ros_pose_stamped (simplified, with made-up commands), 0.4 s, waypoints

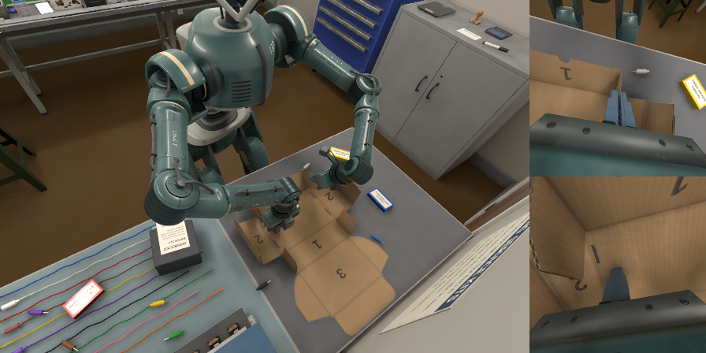R 398 -167 15, 0 -1 -100, 23 97 -1, 0. L 383 37 81, -56 13 -82, 23 97 0, 2. Base. Camera 588 -535 813, -35 49 -79, 74 67 9
right_pose: {position: {x: 0.3980, y: -0.1667, z: 0.0148}, orientation: {x: 0.114, y: 0.993, z: -0.005, w: 0.001}}
right_gripper: {position: 0.0000}
left_pose: {position: {x: 0.3826, y: 0.0369, z: 0.0806}, orientation: {x: -0.113, y: -0.947, z: -0.035, w: 0.300}}
left_gripper: {position: 0.0021}
base: {forward: 0.0000, left: 0.0000, turn_left: 0.000}

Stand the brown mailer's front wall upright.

right_pose: {position: {x: 0.3979, y: -0.1668, z: 0.0038}, orientation: {x: 0.113, y: 0.994, z: -0.003, w: -0.001}}
right_gripper: {position: 0.0003}
left_pose: {position: {x: 0.4154, y: 0.0294, z: 0.0602}, orientation: {x: -0.109, y: -0.932, z: -0.041, w: 0.344}}
left_gripper: {position: 0.0030}
